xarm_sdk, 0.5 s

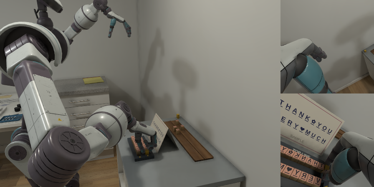R 493 -215 44, 3 -1 -100, 99 -11 3, 4, tips 21 41 154, 24 76 156, 8 54 93. L 480 462 584, 0 0 -100, -100 0 0, 119, tips 21 14 152, 30 -130 154, 6 -130 154. Base. Camera 278 -1092 619, 20 93 -30, 97 -22 -3
right.set_servo_cartesian([493.3, -214.7, 44.4, 178.3, 0.1, 83.9])
right.set_gripper_position(25)
right.move_thumb(21.3, 40.9, 153.9)
right.move_index(23.5, 75.5, 155.6)
right.move_middle(8.5, 54.1, 92.8)
left.set_servo_cartesian([480.0, 462.4, 583.9, -180.0, -0.2, -90.1])
left.set_gripper_position(850)
left.move_thumb(21.4, 13.5, 151.9)
left.move_index(29.9, -129.6, 153.6)
left.move_middle(5.8, -130.1, 154.5)
base.move(0.0, 0.0, 0.0)

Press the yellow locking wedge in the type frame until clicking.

right.set_servo_cartesian([493.1, -214.8, 43.8, 178.3, 0.1, 83.9])
right.set_gripper_position(0)
right.move_thumb(23.4, 64.3, 144.4)
right.move_index(27.8, 52.0, 146.0)
right.move_middle(8.5, 53.4, 85.4)
left.set_servo_cartesian([480.2, 462.3, 583.6, -180.0, -0.2, -90.1])
base.move(-0.1, -0.2, 0.0)
